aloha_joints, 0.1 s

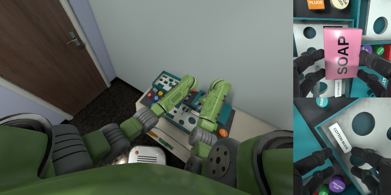R joints 26 -10 58 61 126 140 -18, 462 -380 135, 0 0 -100, -48 88 0, 29, tips 18 -23 147, 18 22 147, -18 22 146, -18 -22 146. L joints -46 30 28 45 142 108 -21, 520 -237 160, 22 -14 -97, 82 -52 26, 52, tips 18 34 146, 18 -34 146, -18 -34 146, -18 34 146. Torso joints 787. Base. Camera 103 2 818, 52 4 -85, 7 -100 0
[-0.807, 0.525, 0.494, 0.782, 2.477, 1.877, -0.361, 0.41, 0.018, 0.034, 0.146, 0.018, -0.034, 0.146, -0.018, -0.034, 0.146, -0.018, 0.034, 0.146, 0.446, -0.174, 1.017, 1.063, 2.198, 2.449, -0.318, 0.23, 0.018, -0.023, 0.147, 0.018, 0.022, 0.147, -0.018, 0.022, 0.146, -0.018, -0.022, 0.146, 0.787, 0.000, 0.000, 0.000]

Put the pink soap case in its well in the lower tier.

[-0.809, 0.525, 0.497, 0.796, 2.466, 1.898, -0.370, 0.30, 0.018, 0.024, 0.144, 0.018, -0.020, 0.144, -0.018, -0.019, 0.143, -0.018, 0.019, 0.143, 0.446, -0.178, 1.031, 1.060, 2.190, 2.462, -0.327, 0.23, 0.018, -0.022, 0.147, 0.018, 0.022, 0.147, -0.018, 0.022, 0.146, -0.018, -0.022, 0.146, 0.759, 0.000, 0.000, 0.000]
